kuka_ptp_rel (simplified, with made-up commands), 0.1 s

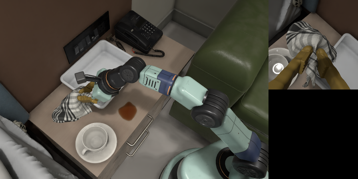R joints -39 42 53 21 47 149, 420 367 199, 32 59 -74, 88 -48 0, 4. Torso joints 299. Camera 64 370 811, 45 -23 -86, -39 -92 4

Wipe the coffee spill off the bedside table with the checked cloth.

PTP_REL {A1 2.54, A2 -0.59, A3 -1.57, A4 1.77, A5 5.60, A6 -4.90}
GRIP(0.0)
